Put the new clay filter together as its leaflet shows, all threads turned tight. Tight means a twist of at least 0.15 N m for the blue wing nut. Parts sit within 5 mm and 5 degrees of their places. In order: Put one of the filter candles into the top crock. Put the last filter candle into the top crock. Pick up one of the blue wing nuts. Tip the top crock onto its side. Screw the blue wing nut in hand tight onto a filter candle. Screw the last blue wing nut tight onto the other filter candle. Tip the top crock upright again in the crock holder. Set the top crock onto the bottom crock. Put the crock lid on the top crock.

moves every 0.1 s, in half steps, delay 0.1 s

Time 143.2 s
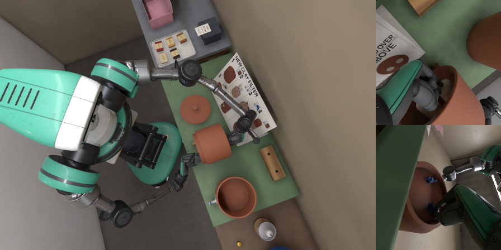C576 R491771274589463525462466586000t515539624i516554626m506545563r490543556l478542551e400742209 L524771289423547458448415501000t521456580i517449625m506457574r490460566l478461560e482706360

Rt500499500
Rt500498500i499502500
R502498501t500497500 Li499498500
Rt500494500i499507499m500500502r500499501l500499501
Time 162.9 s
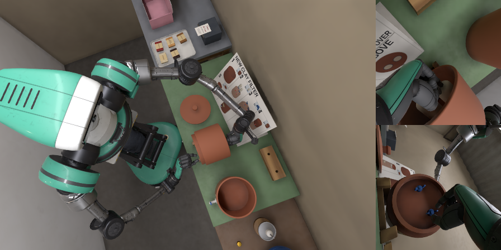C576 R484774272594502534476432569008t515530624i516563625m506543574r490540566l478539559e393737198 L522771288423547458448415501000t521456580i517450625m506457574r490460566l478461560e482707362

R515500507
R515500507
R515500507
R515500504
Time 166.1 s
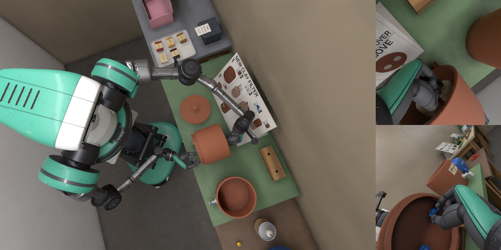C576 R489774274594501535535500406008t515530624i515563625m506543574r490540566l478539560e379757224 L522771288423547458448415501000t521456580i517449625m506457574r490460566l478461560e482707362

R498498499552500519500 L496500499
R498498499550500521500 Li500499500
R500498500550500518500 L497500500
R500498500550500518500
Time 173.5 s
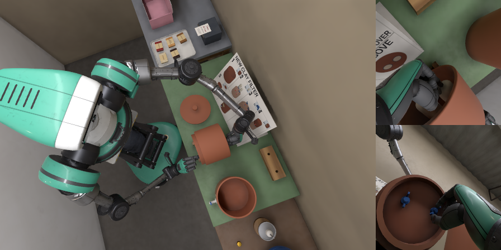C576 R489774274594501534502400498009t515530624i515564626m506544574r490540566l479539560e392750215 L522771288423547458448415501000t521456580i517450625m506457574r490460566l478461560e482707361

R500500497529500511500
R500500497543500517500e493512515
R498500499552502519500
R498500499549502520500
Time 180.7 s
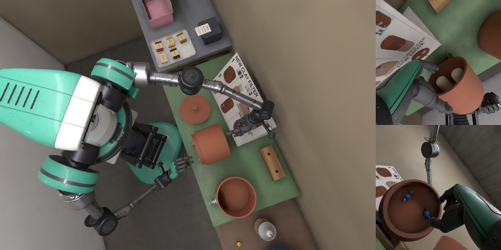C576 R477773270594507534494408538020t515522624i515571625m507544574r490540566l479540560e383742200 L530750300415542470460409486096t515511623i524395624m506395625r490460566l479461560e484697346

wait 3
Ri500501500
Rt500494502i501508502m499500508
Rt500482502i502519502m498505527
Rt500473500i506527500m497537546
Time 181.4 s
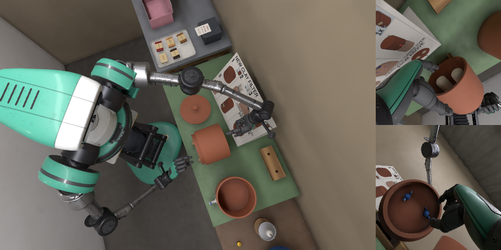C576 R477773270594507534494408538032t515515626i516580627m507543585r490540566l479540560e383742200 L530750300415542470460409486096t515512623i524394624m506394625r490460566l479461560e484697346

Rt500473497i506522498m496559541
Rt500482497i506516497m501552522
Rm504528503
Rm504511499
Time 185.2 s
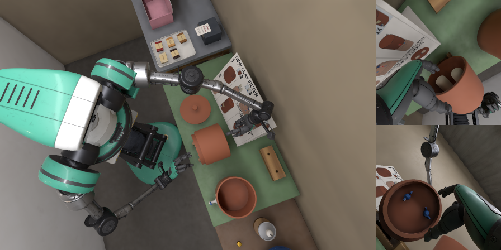C576 R477773270594507534494408538096t515488623i524606624m507606625r490540566l479540560e383742200 L530750300414542471460409486089t515505624i524402625m506399625r490460566l479461560e484697346

hold
Lt500501500
L500500500
hold
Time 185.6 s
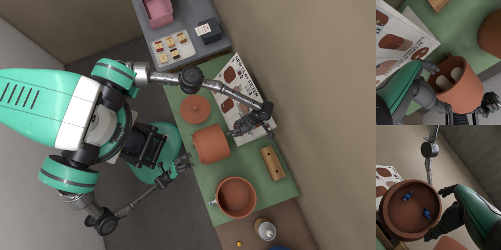C576 R477773270594507534494408538096t515488623i524606624m507606625r490540566l479540560e383742200 L530750300414542470460409486088t515505624i524402625m506401625r490460566l479461560e484697347

hold
R499486486488500511500t500505501i500495501m500494500 L498500499t500492500i500507500m500506500
R500472472478502521500t500510501i500489501m500488500 L496498499t500487500i500513500m500512500
R503460461473502527500t500513501i500486501m500487500 L496498499t500487500i500513500m500512500
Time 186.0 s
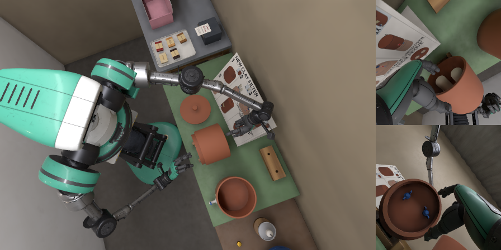C576 R477772268594513533498410543096t515491624i524602625m506603625r490540566l479540560e382741199 L530750300414542470460409486081t515501624i524406625m506404625r490460566l479461560e484697347

R507460464471502528500t500513500i500488500m500487500 L496498499t500487500i500513500m500512500
R509460464471500528500t500512500i500489500m500488500 L497500497t500487500i500513500m500512500
R509460464470500527500t500512500i500489500m500488500 L497500497t500489500i500507500m500512500
R511460465471502525500t500514500i500489500m500488500 L495500496t500497500i500505500m500505500
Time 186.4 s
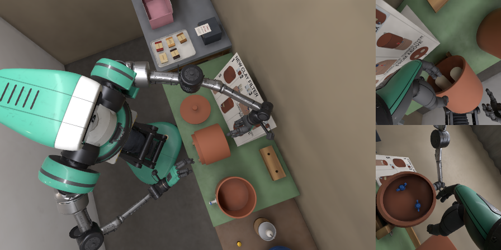C576 R479764259588540526517423561060t515509624i523584626m506584625r490540566l479540560e374726185 L529750299414542470460409486045t515483624i524424625m506422625r490460566l479461560e484697348

R510460466473502527500t500512500i500489500m500488500 L494498498t500498500i500503500m500504500
R511462465471502528500t500509500i500495500m500495500 Lt500502500i500499500m501500500
R511462465471500528500t500502500i500495500m500495500 L496498499500502500500t500493499i500503500m500504499r500499499l500500499
R510464469473500527500t500502500i500496500 Lt500499500i500501500m500502500r500499500
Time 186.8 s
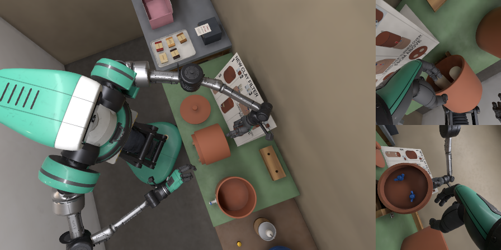C576 R481757252579560515531441575039t515520624i523575626m506574625r490540566l479540560e370718181 L528750299414542470460409486041t515481624i524426625m506426625r490460566l479461560e485697350

R509466471475500524500t500502500e480528515 L497500497t500494500i500503500m500503500
R508468468474502525500t500499500i500499500 L497500497t499501500i500499500m500499500
R511464465473502527500t500501500 L496498499i500499500m500499500
R514462465470504527500 Li500499500
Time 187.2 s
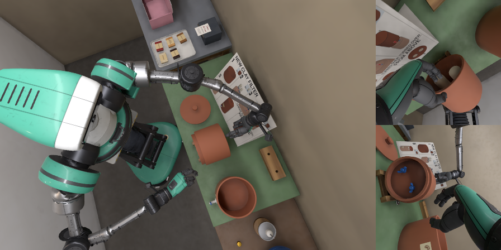C576 R482752246569573504539459582036t515521624i523572626m506571625r490540566l479540560e367722183 L527750299414542471460409486036t515478624i524427625m506427625r490459566l479461559e485697350

R514462467471502528500 L498500499
R512464466471502528500
R512466466471502528500
R510470472475502524500
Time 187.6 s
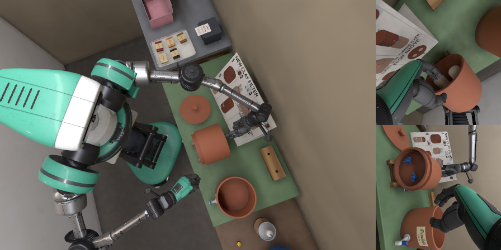C576 R484745239553584488546484587035t515522624i524572626m506571625r490540566l479540560e376719182 L527750298414542471460409486038t515480624i524427625m506427625r490459566l479461559e485697351

R508476478480502517500
R504486485488502511500
R501494496495500506500
R498498499
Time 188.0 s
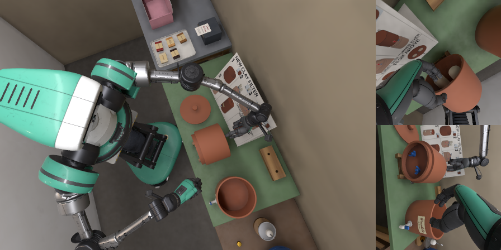C576 R485741234543587477547499588035t515522624i524572626m506571625r490540566l479540560e385717182 L527750298414542471460409486038t515480624i524427625m506427625r490459566l479461559e485697351

hold
hold
L493498499t500497500i500503500m500503500
L485498496t500496500i500504500m500504500
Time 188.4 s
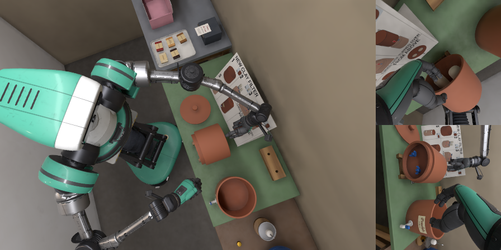C576 R485741234543587477547499588035t515522624i524572626m506571625r490540566l479540560e385717182 L527750298414542471460409486037t515479624i524427625m506427625r490459566l479461559e485697351

L477500494i500504500m500504500
L472500493t500497500i500504500m500504500
L471498491t500497500i500504500m500504500
L471498491i500504500m500504500e498494527
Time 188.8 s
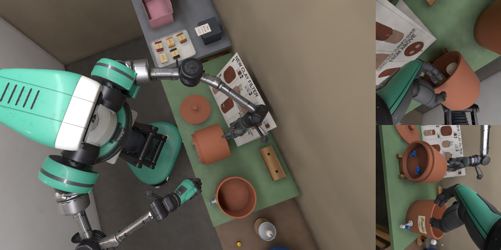C576 R485741234543587477547499588035t515522624i524572626m506571625r490540566l479540560e385717182 L521750297414542471460409486027t515475624i524433625m506433625r490459566l479461559e484698358

L471500489t500497500i500504500m500504500
L471498491t500497500i500504500m500504500
L475500492t500497500i500504500m500504500
L483498496500498500500t500497500i500505500m500504500
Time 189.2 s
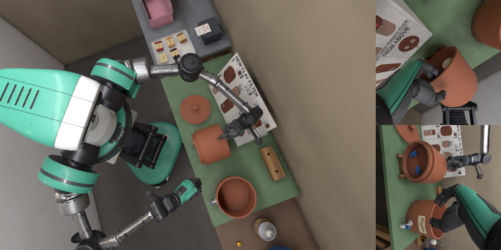C576 R485741234543587477547499588035t515522624i524572626m506571625r490540566l479540560e385716182 L516750295414543471460410486020t515472624i524437625m506437625r490459566l479461559e484697362

L490498497t500497500i500499500m500499500
Lt500497501i500499500
Lt500497501
L498498499t500496500
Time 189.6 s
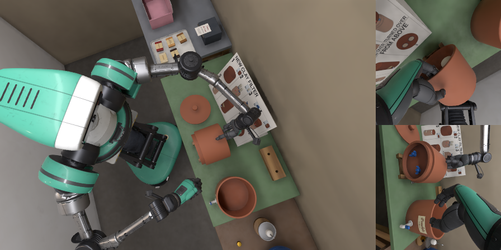C576 R485741234543587477547499588035t515522624i524572626m506571625r490540566l479540560e385716182 L515750295414542470460409486018t515468625i524436626m506436625r490459566l479461559e483697363

Lt500494500
Lt500494500
Lt500495500
Lt500495500
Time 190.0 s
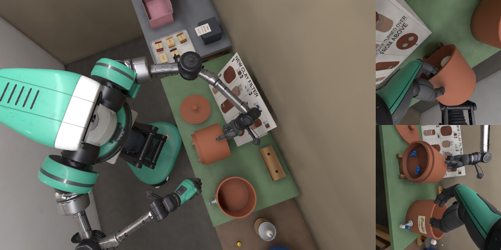C576 R485741234543587477547499588035t515522624i524572626m506571625r490540566l479540560e385716182 L515750295414542470460409486012t515463625i524436626m506435625r490459566l479461559e483697363

Lt500496500i500502500
Lt500492497i499506499m500505499r500500499
Lt502481491i498512496m500510496r500500497l500500498
Lt504471484i497517494m499515493l501500497
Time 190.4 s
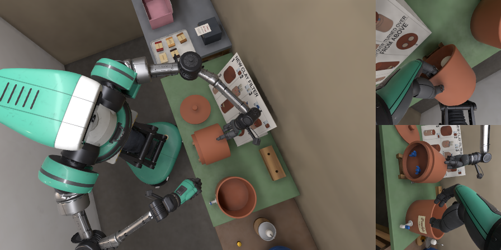C576 R485741234543587477547499588035t515522624i524572626m506571625r490540566l479540560e385716182 L515750295414542470460409486005t515457624i524437626m506437625r490459566l478461559e483697363

Lt504471483i497517493m499515492r500500497
Li497517494m499516493r500500497l501499497
Li498517493r500500497
Lm500516492r500500497l500500498
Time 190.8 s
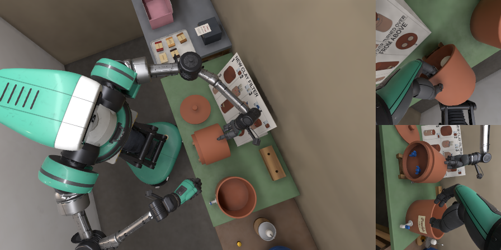C576 R485741234543587477547499588035t515522624i524572626m506571625r490540566l479540560e385716182 L515750294414542470460409486001t515454622i522438625m506438625r490459562l479460555e483697363

Lt504473485r500500497l500500498
L500496503
Lr500499497l500499498
hold
hold
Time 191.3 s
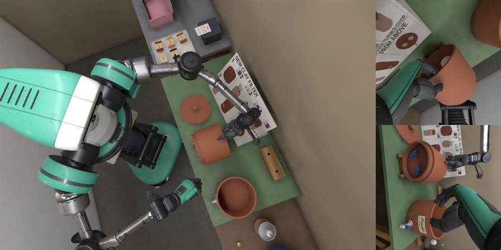C576 R485741234543587477547499588035t515522624i524572626m506571625r490540566l479540560e385716182 L515750295414542470460409486001t516454622i524439625m508439625r490459558l479460553e483697363

L494488498502500491500r499499499l500499499
L487480497506498484500
L479470493509498474500
L477464494510498469500
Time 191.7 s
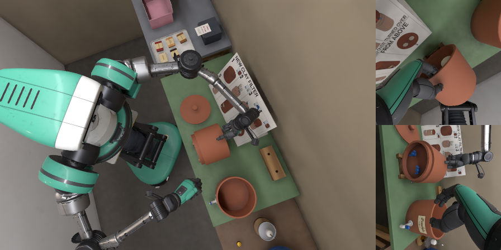C576 R485741234543587477547499588035t515522624i524572626m506571625r490540566l479540560e385716182 L513749294416546471457411484001t516454622i524438625m508438625r490458556l478459551e483696366

L478456492511498465500
L482458493511498465500
L482462493514498465500
L482468493512498466500t503475486i497518493m497518491r500499499
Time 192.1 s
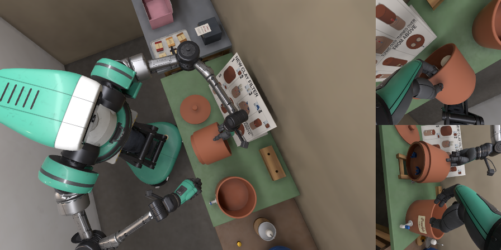C576 R485741234543587477547499588035t515522624i524572626m506571625r490540566l479540560e385716182 L509744293428565474439424477000t516453622i524438625m508438625r490458556l478458551e482691372

L482468493512500466500
L487470497512500466500t503478487i496520492
L490474497512500466500t504476485i497519493m500518491
L493478499512500466500e500476500
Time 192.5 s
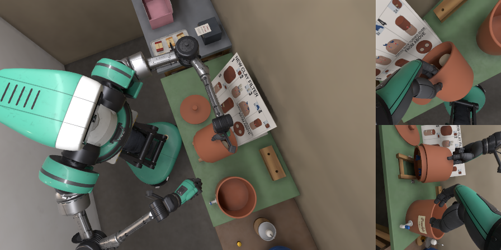C576 R486741234543587477547500588035t515522624i524572626m506571625r490540566l479540560e385716182 L506741292445581480424442471000t515451621i524436626m504436626r490457556l478458551e481687375

L493484499512502466500e501478496
L497486500511502468500e501482496
L500488503510500472500e501486493
L502488504508500478500
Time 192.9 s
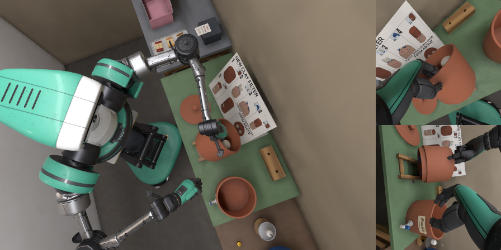C576 R486741234543587477547500588035t515522624i524572626m506571625r490540566l479540560e385717182 L506741292464592487413462468000t515451621i525436626m505436626r490457556l478458551e481684374

L499488502504500485500
hold
hold
hold
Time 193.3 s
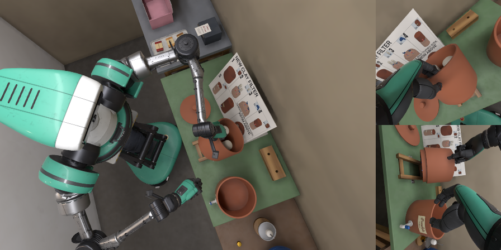C576 R486741234543587477547500588035t515522624i524572626m506571625r490540566l479540560e385716182 L507742293472596490410471467000t514451621i525437626m505436626r490457556l478458551e481683374

L499488502501500496500
L499494502
L497500503
L496496502502500494500
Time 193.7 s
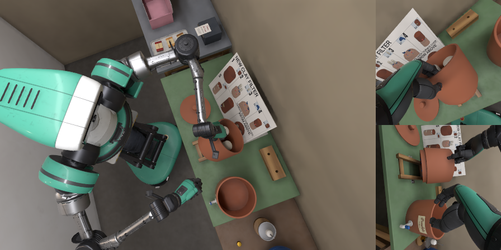C576 R486741234543587477547500588035t515522624i524572626m506571625r490540566l479540560e385716182 L507742293472596490411470467000t514451621i525437625m505436626r490457556l478458551e481684374

L487496497
L475500492502500494500
L463504488504500493500
L457508486502500491500
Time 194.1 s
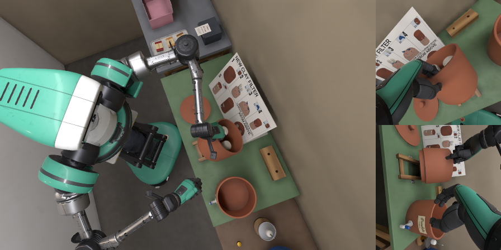C576 R485741234543587477547500588035t515522624i524572626m506571625r490540566l479540560e385716182 L505743293474596491410472466000t514451621i525437625m505436626r490457556l478458551e481684373

L453516482502500491500
L453522482504500493500
L452526483506500492500
L455528486506500492500t506474485i496516494m500516492e509506471
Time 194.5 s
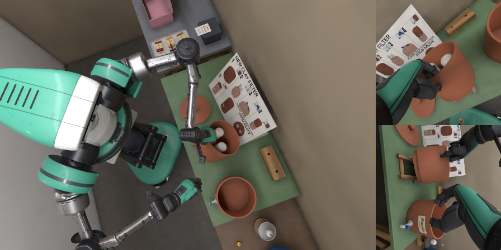C576 R485741234543587477547499588035t515522624i524572626m506571625r490540566l479540560e385716182 L495747289480598492409479466000t514452621i525439625m505437626r490457556l478458551e483686368

L456530487504500493500e507508469
L461532488505500491500e507510467
L461536488505500491500e506514461
L462536489506500489500t506472483e506516458
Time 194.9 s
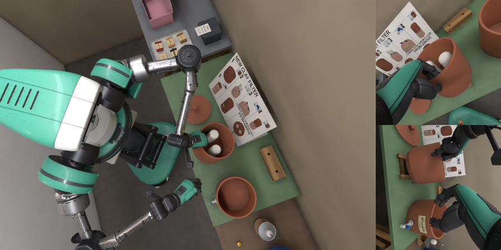C576 R485741234543587477547499588035t515522624i524572626m506571625r490540566l479540560e385717182 L488751286486599494407485466000t514453622i523439625m505438625r490457556l478458551e484687363

L467536493506500489500e505518460
L472532493506498489500e503516461
L478530495506498489500t506470483i498513495m501513494e502516463
L483526496505498491500e500514466
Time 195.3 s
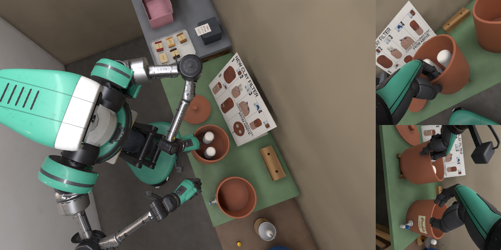C576 R485741234543587477547499588035t515522624i524572626m506571625r490540566l479540560e385717182 L481758283493600497406493466000t514455622i523440625m505439625r490457556l478458551e485690355

L486524499505500494500e499516473
L488518498504500495500e500510482
L493514499503500497500t506469481e499508486
L494510501503500497500e500504490
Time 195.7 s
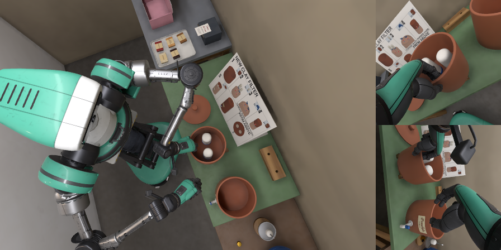C576 R485741234543587477547499588035t515522624i524572626m506571625r490540566l479540560e385717182 L477763282499600500406499465000t514454622i523440625m507438625r490457556l478458551e485693349

L496512502e499506494
L496510502502500501500e500506497
Le500504503
hold
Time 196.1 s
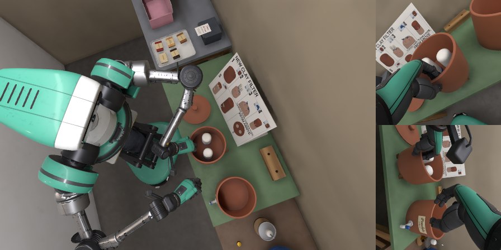C576 R485741234543587477547499588035t515522624i524572626m506571625r490540566l479540560e385716182 L477763282501600500406501465000t514453622i523439625m507437625r490457556l478458551e485693348

L499510502
L500494500501500498500
hold
L500496500500500500500
hold
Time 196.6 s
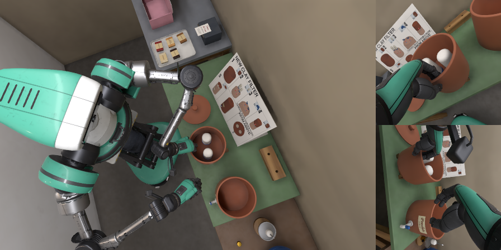C576 R485741234543587477547499588035t515522624i524572626m506571625r490540566l479540560e385717182 L477762282502600501406502465000t514453622i523439625m507437625r490457556l478458551e485693347

hold
L499494502501500498500
hold
hold
